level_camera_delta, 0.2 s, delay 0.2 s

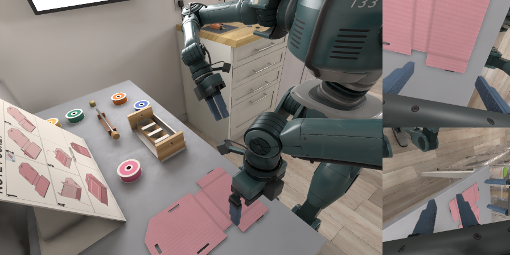R 61 398 546, 36 76 -55, 42 -65 -63, 36. L 106 451 268, 0 100 0, 81 0 59, 110. Camera 1293, -5 63 78, 100 9 0

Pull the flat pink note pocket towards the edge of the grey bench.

R500500500500500500500 L500509499500500500500
